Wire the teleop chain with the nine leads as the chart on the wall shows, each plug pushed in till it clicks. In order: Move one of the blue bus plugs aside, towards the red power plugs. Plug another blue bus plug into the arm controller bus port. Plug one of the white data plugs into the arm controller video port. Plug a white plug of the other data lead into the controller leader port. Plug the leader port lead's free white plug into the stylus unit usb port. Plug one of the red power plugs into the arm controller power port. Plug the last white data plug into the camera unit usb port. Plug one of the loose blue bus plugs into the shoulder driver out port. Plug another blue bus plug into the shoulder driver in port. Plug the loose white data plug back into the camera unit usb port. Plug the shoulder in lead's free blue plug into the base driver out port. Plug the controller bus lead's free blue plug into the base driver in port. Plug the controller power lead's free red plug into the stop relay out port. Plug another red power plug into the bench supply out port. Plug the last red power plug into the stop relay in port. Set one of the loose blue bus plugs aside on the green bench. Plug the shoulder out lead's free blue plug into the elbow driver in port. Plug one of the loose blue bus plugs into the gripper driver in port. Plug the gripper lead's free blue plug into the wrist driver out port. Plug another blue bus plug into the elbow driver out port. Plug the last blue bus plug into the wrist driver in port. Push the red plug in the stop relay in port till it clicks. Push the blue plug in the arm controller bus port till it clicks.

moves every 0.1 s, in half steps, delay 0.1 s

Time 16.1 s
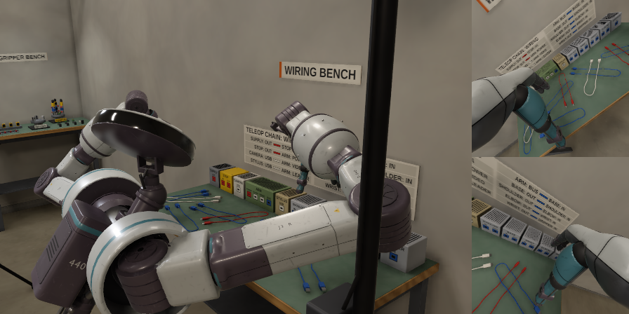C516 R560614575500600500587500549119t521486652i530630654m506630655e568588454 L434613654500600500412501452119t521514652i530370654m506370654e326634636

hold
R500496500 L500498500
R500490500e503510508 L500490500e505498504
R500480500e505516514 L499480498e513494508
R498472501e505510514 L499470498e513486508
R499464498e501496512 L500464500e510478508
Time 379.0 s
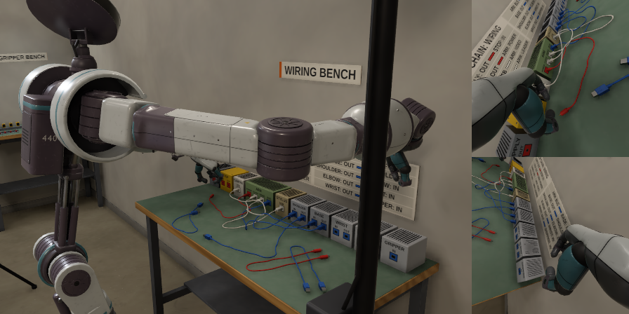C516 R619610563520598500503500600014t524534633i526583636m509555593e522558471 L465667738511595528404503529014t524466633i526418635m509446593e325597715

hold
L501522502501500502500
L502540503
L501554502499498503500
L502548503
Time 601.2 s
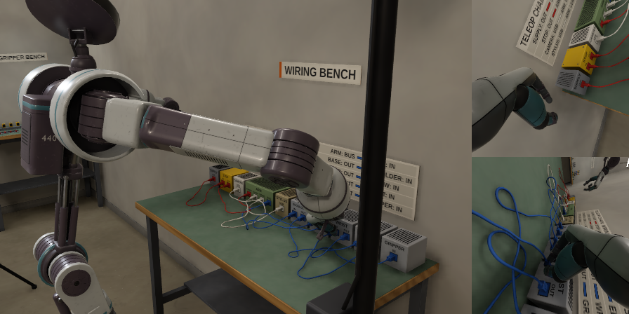C516 R580672615555571543440498580001t522543653i524573655m509556579e527568488 L443635794498592539400500495014t521466653i523417655m509446593e320561723

R509502506t502527489i505473488
Rt503530488i505470487
hold
hold
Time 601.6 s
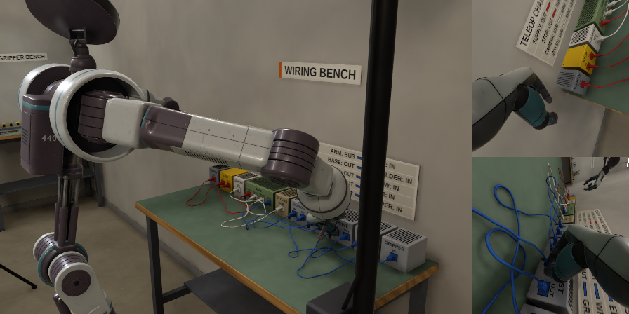C516 R580672616555571543440498580001t523543653i524573654m509556579e527568489 L443635794498592539400500495014t521466653i523417655m509446593e320561723

R507500503
R509500506
R512502507
R513502508
R516502509
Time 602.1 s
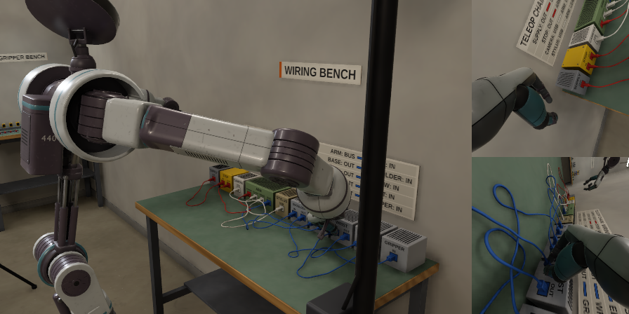C516 R580672616555571543440498580000t523544653i524573654m509556579e528568489 L443635794498592539400500495014t521466653i523417655m509446593e320561723

R517502510
R517502510t501530488
R519502511
R519502511
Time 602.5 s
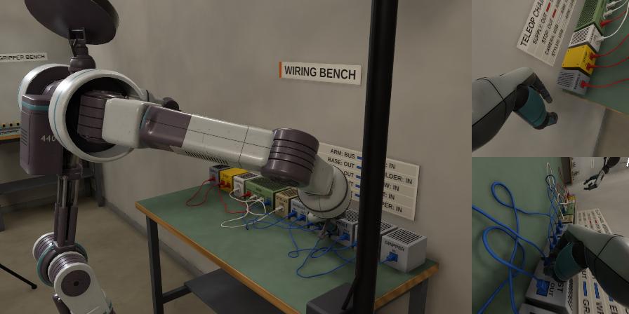C516 R581672617555571543440498580000t523544653i524573654m509556579e528569490 L443634794498592539400500495014t521466653i523417655m509446593e320561723

R518500512
R519500514
hold
hold
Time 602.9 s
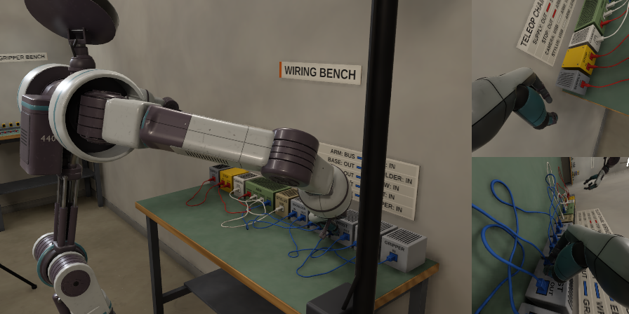C516 R582672617555572543440498580000t523543653i524573654m509556579e528569491 L443634794498592539400500495014t521466653i523417655m509446593e320561723

hold
R512502507
R504502502
R500502500
R496502498
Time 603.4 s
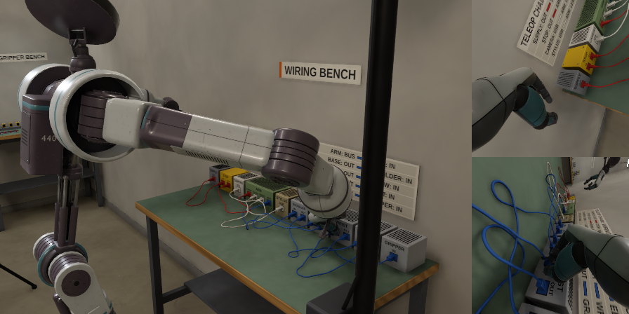C516 R582672617555571543440498580001t523543653i524573654m509556579e528569491 L443634794498592539400500495014t521466653i523417655m509446593e320561723

hold
R497500499
Rt503524491i504476490
Rt503518494i503482493m500500499
Rt502515495i502485495
Rt501505499i501495499m500501500
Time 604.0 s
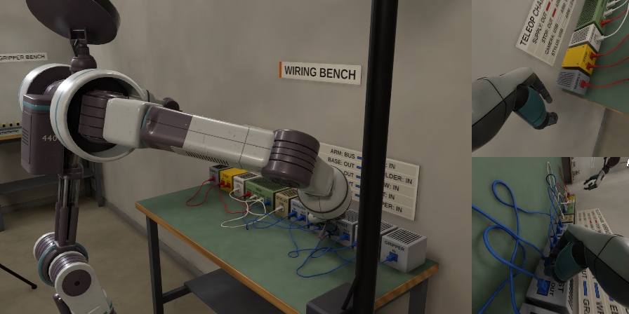C516 R581673616555571543440498580001t522543653i524573655m509556578e528569490 L443635794498592539400500495014t521466653i523417655m509446593e320561723

Rt500501500i500500499m500500501
Rt500500499i500501500
Rt500500499
hold
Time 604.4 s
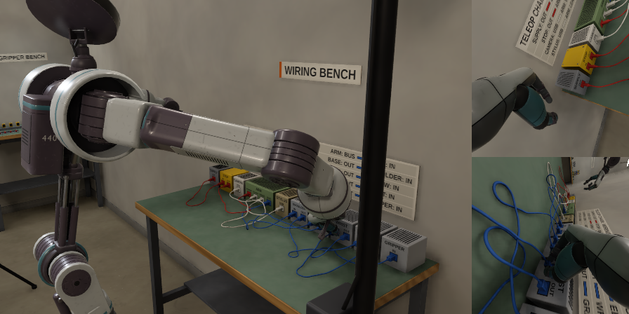C516 R581673616555571543440498580004t521541653i524575655m509556579e528569489 L443635794498592539400500495014t521466653i523417655m509446593e320561723

Rt501498500i500502500
Rt500493500i499507499m500499503
Rt500492501i499508500m500498505
Rt500495500i499505500m499499509
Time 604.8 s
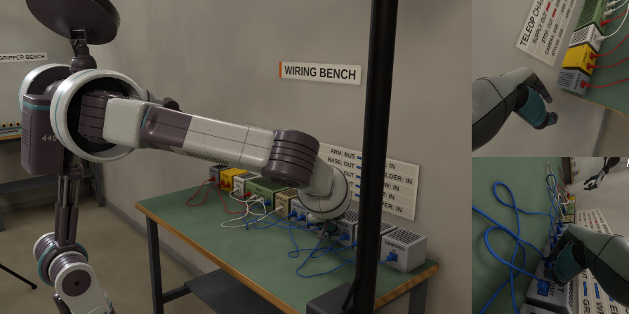C516 R581673616555571543440498580010t521537653i523579654m509555580e528569489 L443635794498592539400500495014t521466653i523417655m509446593e320561723

R499498498t500498500m499499509
R489488491m500500506
R476476482
R463464474m500501503
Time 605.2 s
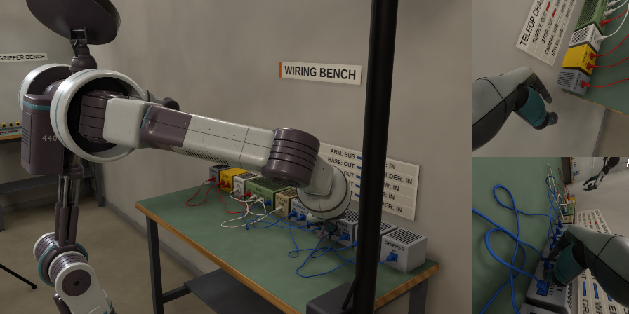C516 R580671615555571543440498580014t521534653i523583655m509554590e527568488 L443635795498592539400500495014t521466653i523417655m509446593e320561723

R457458469
R453452467
R452446465
R444432460
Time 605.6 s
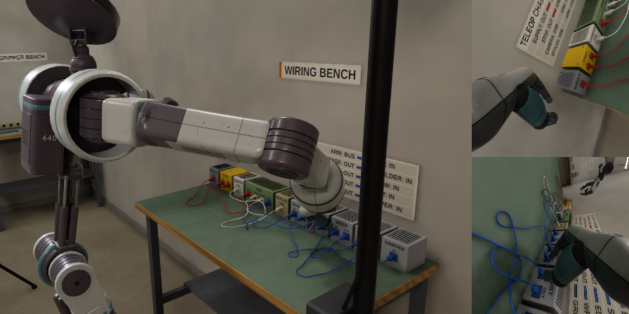C516 R571662609556571543440498580015t521533653i523583655m509554592e525560479 L443635794498592539400500495014t521466653i523417655m509446593e320561723

R437422453
R438424455e467436438
R444434460
R450440466
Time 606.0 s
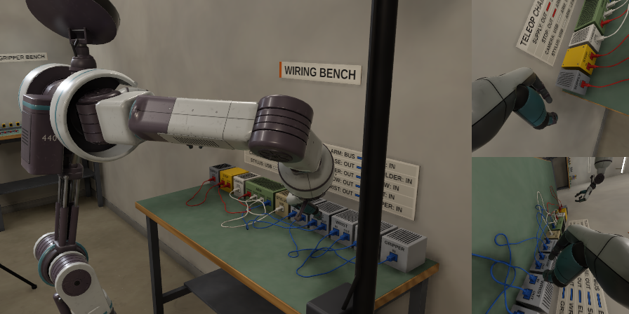C516 R559647599556571543440498580015t521533653i523583655m509554592e520547467 L443635794498592539400500495014t521466653i523417655m509446593e320561723

R457442469499500503500e470452455
R461448471e468470456
R470462477e473490463
R481472486e480500475
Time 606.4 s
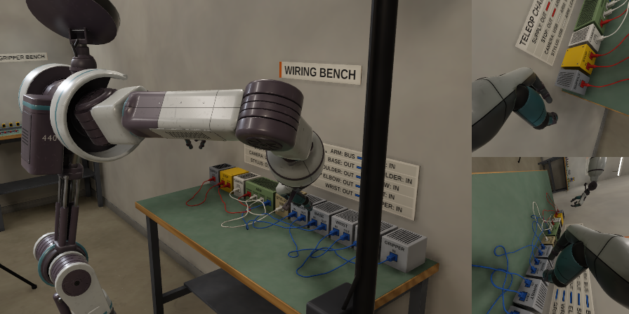C516 R550636593555571543440498580015t521533653i523583655m509554592e513538457 L443635794498592538400500495014t521466653i523417655m509446593e320561723

R490490492e490500485
Re497500495
hold
hold
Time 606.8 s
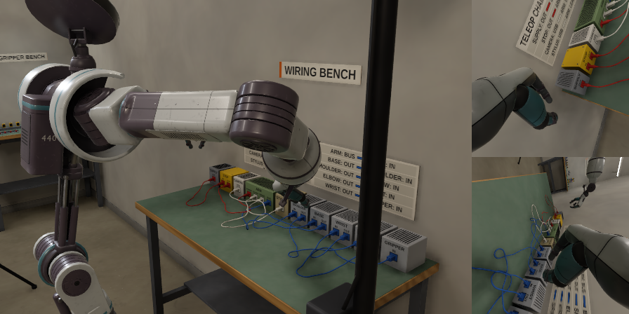C516 R548634591555571543440498580015t521533653i523583655m509554592e511538453 L443635794498592539400500495014t521466653i523417655m509446593e320561723

hold
L505506487503508501500
L514512471507518500500
L523524455512530499500t500496499i500503499m500500499
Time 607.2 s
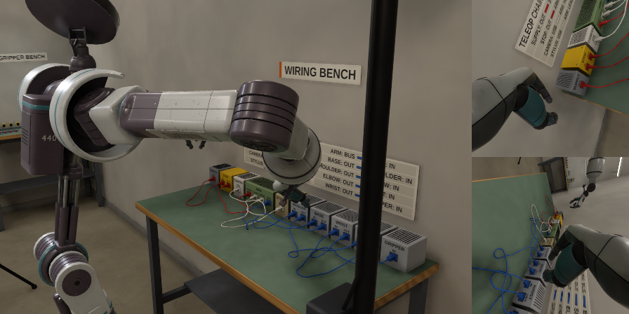C516 R548634591555571543440498580015t521533653i523583655m509554592e511538453 L444636793499592540400500499014t521466653i523417655m509446593e320561723

L529530447515538497500t500499500i500500501m499500500
L534540433518546495500i500499500
L538548424519550492500t500497500i500503500m500500499
L538554421518554490500t500500501i500502500m501500500
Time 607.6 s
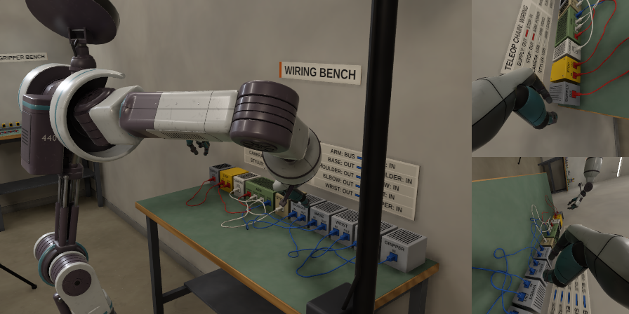C516 R548634591555571543440498580015t521533653i523583655m509554592e511538453 L451642781514586549404500527012t521465653i523418655m508446593e319563723

L539558423517554489500t500498500i500503500
L538560428517552486500t500501500i500500501m500500501
L537562429515550487500i500499500e513552494
L532558437513546487500i500499500e515556490
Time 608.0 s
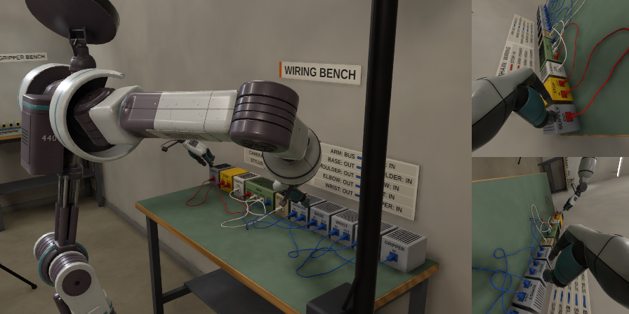C516 R548634591555571543440498580015t521533653i523583655m509554592e511538453 L460654766538578550420501560010t521463653i523420655m509446593e320571722

L528550449511540488500
L521536464508530490500
L514528474503520493500
L507514486502510496500
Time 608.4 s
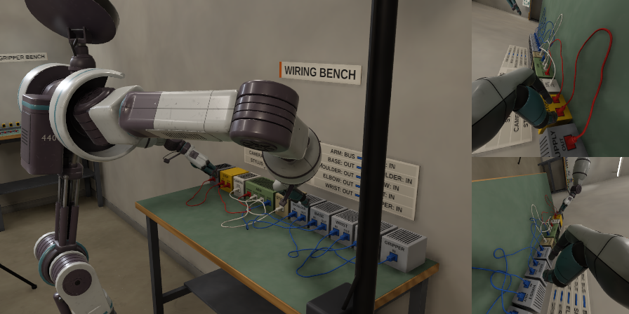C516 R548634591555571543440498580015t521533653i523583655m509554592e511538453 L466663756555572543437501578011t521464653i523420655m509446593e323582720

hold
hold
hold
L512512507
L523522516
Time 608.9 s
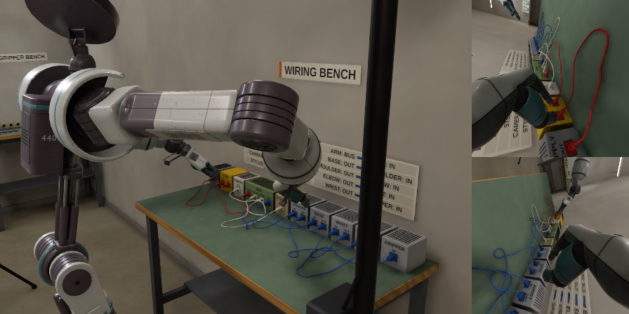C516 R548634591555571543440498580015t521533653i523583655m509554592e511538453 L467664755557570542439502579011t521464653i523420655m509446593e323584719

L531530520498502501500
L528528520
L519526514
L509524506
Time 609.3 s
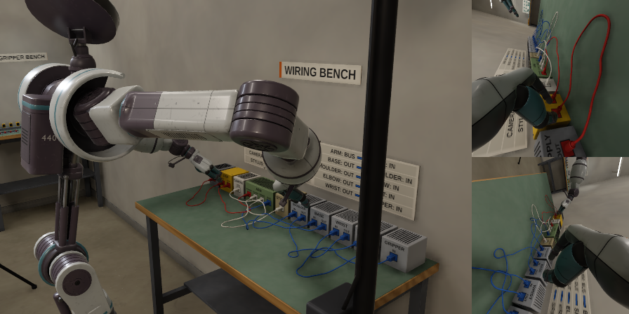C516 R548634591555571543440498580015t521533653i523583655m509554592e511538453 L472669758557571541440502580011t521464653i523420655m509446593e330590719

L502520503
L500520500e506506501
L500514500
hold
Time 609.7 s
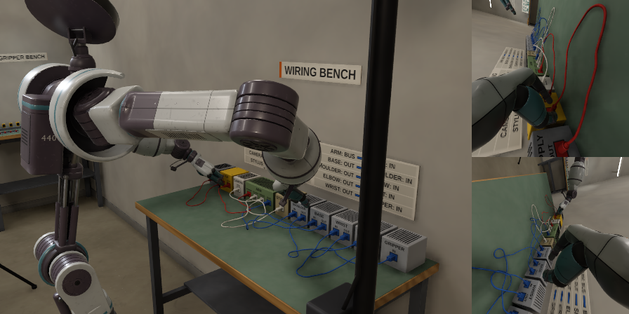C516 R548634591555571543440498580015t521533653i523583655m509554592e511538453 L473673759557571541440502580011t521464653i523420655m509446593e333592718

hold
R500498500
L499502498t500499500i500502500
L500502500t500495500i500505500
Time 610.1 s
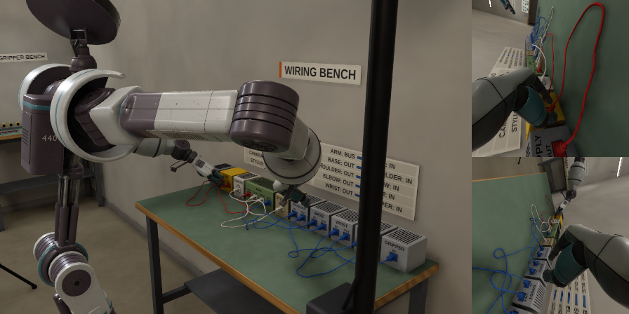C516 R548634591555571543440498580015t521533653i523583655m509554592e511538453 L473674759557571541440502580011t521464653i523420655m509446593e333592718

L500502500
Lt500496500i501506500
Lt500496500i501506500
Lt500496500i501506500
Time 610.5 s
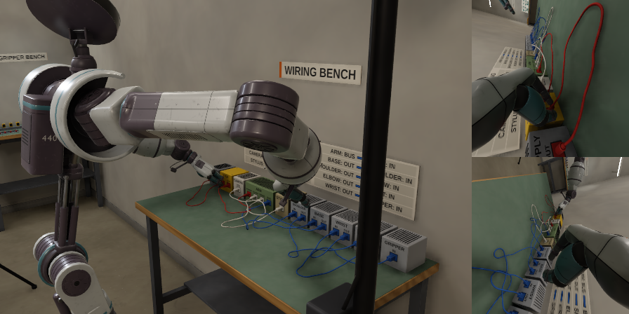C516 R548634591555571543440498580015t521533653i523583655m509554592e511538453 L473674759557571541440502580004t521459653i524425655m509446593e333593718

Lt500499500i501506500
Lt501495498i501506498m500500499
Lt501488496i502512495m500501496
Lt502482494i503517493
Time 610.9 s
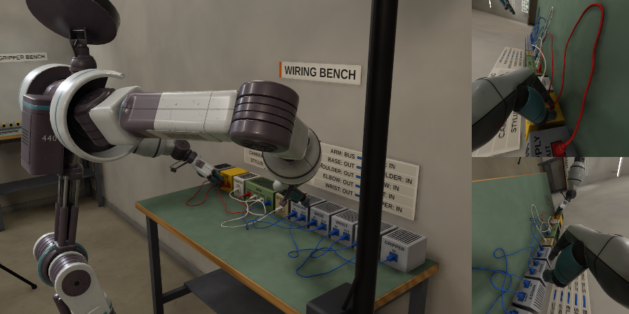C516 R548634591555571543440498580015t521533653i523583655m509554592e511538453 L473674759557571541440502580001t521458653i524429656m509446593e333593718

L500498500m500500496
Lm500500496
Lm500500496
Lm500500496
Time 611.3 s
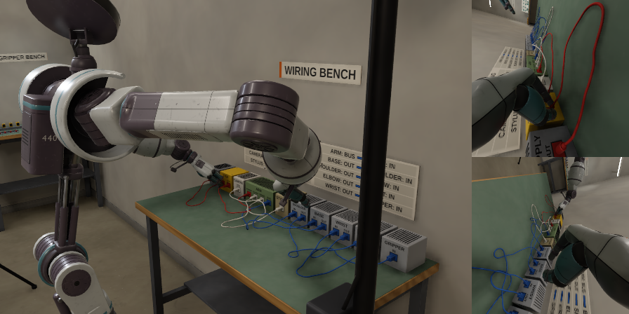C516 R548634591555571543440498580015t521533653i523583655m509554592e511538453 L473674759557571541440502580000t522457653i525430655m509446588e333593718

hold
Lm500500496
hold
Lm500500497
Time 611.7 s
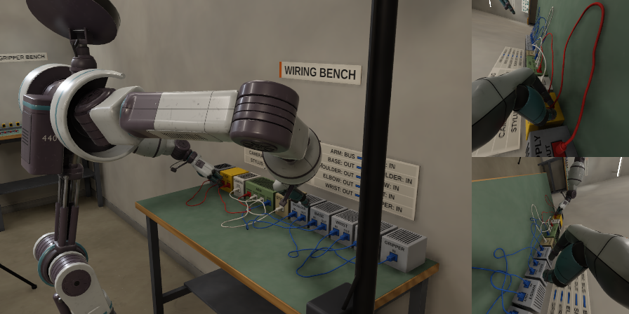C516 R548634591555571543440498580015t521533653i523583655m509554592e511538453 L473674759557571541440502580000t521457653i525430655m509446582e333593718

L499498498m500499498
hold
Lm500498498
hold
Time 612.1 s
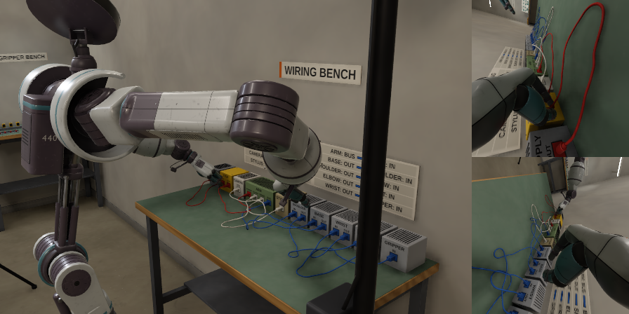C516 R548634591555571543440498580015t521533653i523583655m509554592e511538453 L473674759557571541440502580000t521457653i525430655m509444579e333592718

hold
L500498500t504474490i504526489m500500501
L501498502t505464484i506535482
L505498504t505463483i506536481
L506498506
L507498507m500500499
L510498508t505464484i506536481
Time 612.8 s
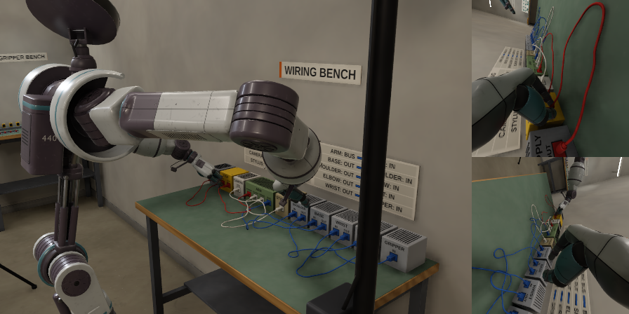C516 R548634591555571543440498580015t521533653i523583655m509554592e511538453 L473674759557571541440502580000t522456652i525430655m509444579e333593718

L511500509
L511500509
L511500509
hold
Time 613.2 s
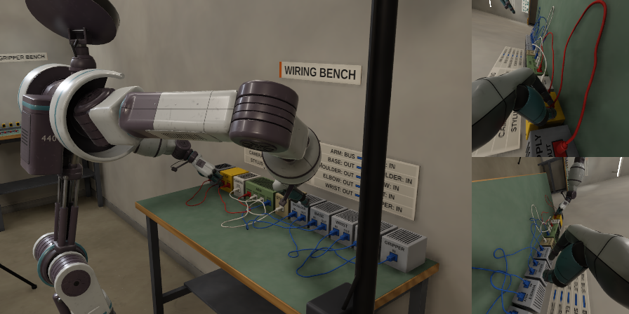C516 R548634591555571543440498580015t521533653i523583655m509554592e511538453 L474674760557571541440502580000t522455652i525430655m509444579e334593718

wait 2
L511500509
L514500510
L516500513
L517500515
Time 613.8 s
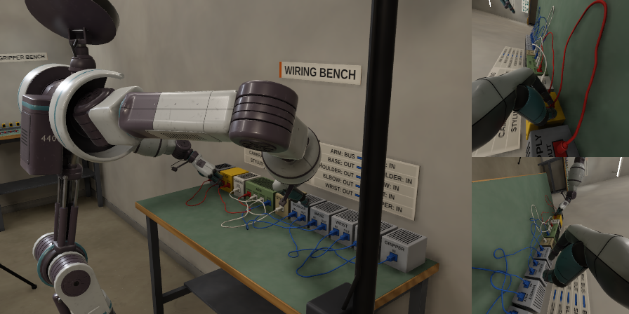C516 R548634591555571543440498580015t521533653i523583655m509554592e511538453 L474674760557572541440502580000t523456652i525430655m509444579e335593718

L517500515
L520500515
L521502517
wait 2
R505504504 L504502502500500500500
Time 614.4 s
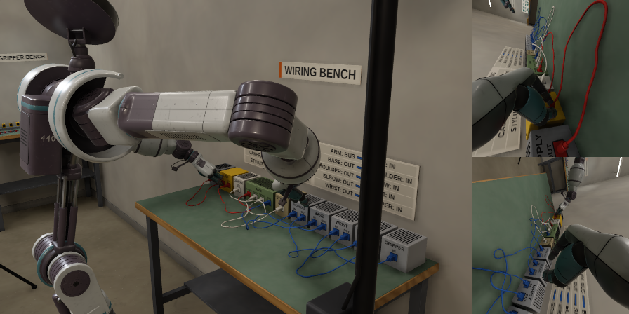C516 R548633591555571543440498580015t521533653i523583655m509554592e511538453 L474674760557572541440502580000t523455652i525430655m509444579e335593718

hold
hold
hold
hold
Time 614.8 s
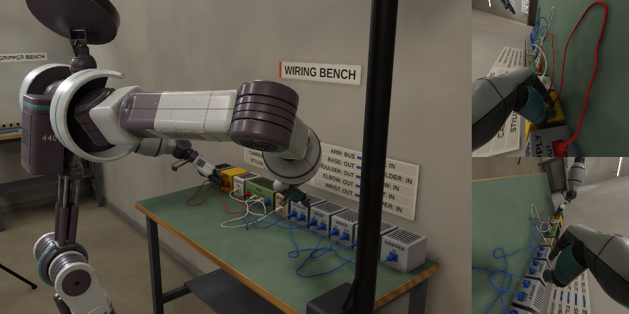C516 R548634591555571543440498580015t521533653i523583655m509554592e511538453 L474674760556572540440502580000t522456652i525430655m509444579e335593718

hold
L505500504502498496500t504466485i506534483
L501500502t503469487i505531485
L500498500t503472489i505529487
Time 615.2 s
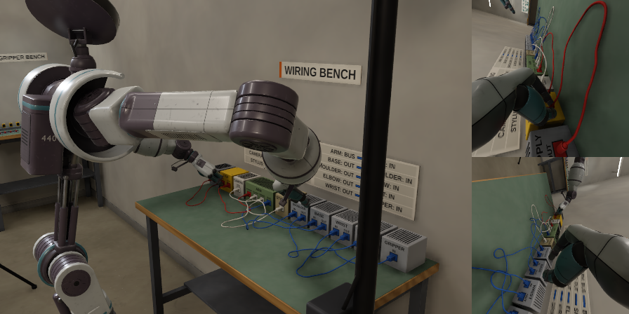C516 R548634591555571543440498580015t521533653i523583655m509554592e511538453 L474674760557571541440502580000t522456652i525430655m509444579e334593718

L500498500t503474490i504527488
Lt503475491i504526489
Lt503476491i504525489
Li502524489
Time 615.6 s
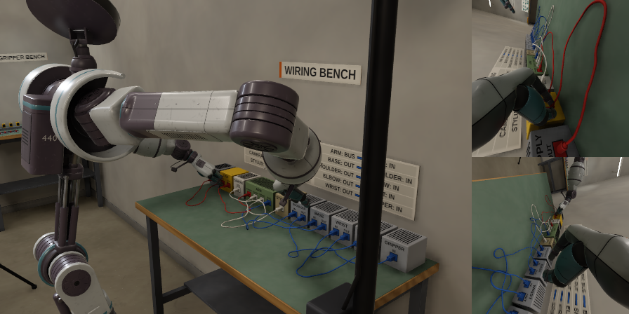C516 R548634591555571543440498580015t521533653i523583655m509554592e511538453 L474674760557571542440502580000t522456652i527430655m509444579e333593718

L500500500t503477492i503524490
Li504523490
hold
hold
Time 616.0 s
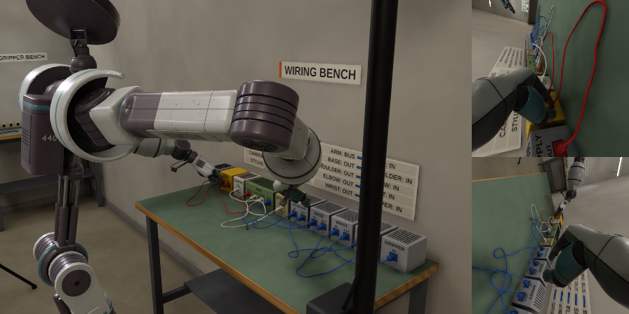C516 R548634591555571543440498580015t521533653i523583655m509554592e511538453 L474674760557571542440502580000t521456653i524430655m509444579e333593718

L499498498
hold
L497500499
Lt504478492i504522491
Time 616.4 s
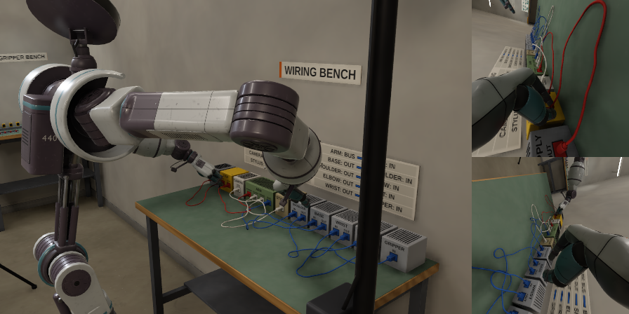C516 R548634591555571543440498580015t521533653i523583655m509554592e511538453 L474674759557571542440502580000t521456653i524430655m509444579e333593718

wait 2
L499498498t502489497i502512496
Lt500500501i500501500
Lt500501500i500499500
hold
